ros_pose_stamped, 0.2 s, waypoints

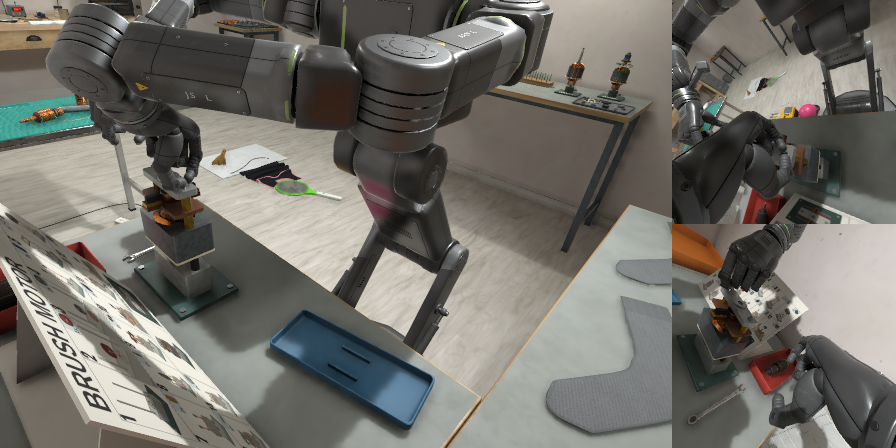R 436 -246 1020, 25 17 -95, 78 54 31, 33, tips 15 13 109, 15 80 110, 7 43 74, -10 40 66, -22 39 59. L 445 -27 1026, 0 -1 -100, 81 58 -1, 0, tips 17 -35 106, 19 -55 108, 7 -45 63, -10 -43 56, -22 -41 51. Base. Camera 694 490 1303, -64 -56 -52, -69 72 6
right_pose: {position: {x: 0.4359, y: -0.2458, z: 1.0205}, orientation: {x: 0.460, y: 0.874, z: 0.137, w: 0.073}}
right_gripper: {position: 0.0334}
right_thumb: {thumb_x: 0.0150, thumb_y: 0.0133, thumb_z: 0.1094}
right_index: {index_x: 0.0152, index_y: 0.0804, index_z: 0.1103}
right_middle: {middle_x: 0.0065, middle_y: 0.0431, middle_z: 0.0744}
right_ring: {ring_x: -0.0097, ring_y: 0.0404, ring_z: 0.0657}
right_little: {little_x: -0.0217, little_y: 0.0390, little_z: 0.0591}
left_pose: {position: {x: 0.4454, y: -0.0274, z: 1.0258}, orientation: {x: 0.458, y: 0.889, z: -0.003, w: 0.001}}
left_gripper: {position: 0.0004}
left_thumb: {thumb_x: 0.0173, thumb_y: -0.0345, thumb_z: 0.1062}
left_index: {index_x: 0.0189, index_y: -0.0551, index_z: 0.1081}
left_middle: {middle_x: 0.0066, middle_y: -0.0449, middle_z: 0.0631}
left_ring: {ring_x: -0.0102, ring_y: -0.0432, ring_z: 0.0562}
left_little: {little_x: -0.0221, little_y: -0.0414, little_z: 0.0509}
base: {forward: 0.0000, left: 0.0000, turn_left: 0.000}

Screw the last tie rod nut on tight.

right_pose: {position: {x: 0.4357, y: -0.2460, z: 1.0206}, orientation: {x: 0.463, y: 0.873, z: 0.136, w: 0.072}}
right_gripper: {position: 0.0335}
right_thumb: {thumb_x: 0.0151, thumb_y: 0.0136, thumb_z: 0.1093}
right_index: {index_x: 0.0152, index_y: 0.0802, index_z: 0.1103}
right_middle: {middle_x: 0.0065, middle_y: 0.0435, middle_z: 0.0732}
right_ring: {ring_x: -0.0097, ring_y: 0.0404, ring_z: 0.0651}
right_little: {little_x: -0.0214, little_y: 0.0390, little_z: 0.0589}
left_pose: {position: {x: 0.4486, y: -0.0270, z: 1.0269}, orientation: {x: 0.192, y: 0.981, z: -0.001, w: 0.004}}
left_gripper: {position: 0.0081}
left_thumb: {thumb_x: 0.0172, thumb_y: -0.0288, thumb_z: 0.1060}
left_index: {index_x: 0.0180, index_y: -0.0628, index_z: 0.1080}
left_middle: {middle_x: 0.0066, middle_y: -0.0439, middle_z: 0.0671}
left_ring: {ring_x: -0.0102, ring_y: -0.0412, ring_z: 0.0592}
left_little: {little_x: -0.0211, little_y: -0.0404, little_z: 0.0539}
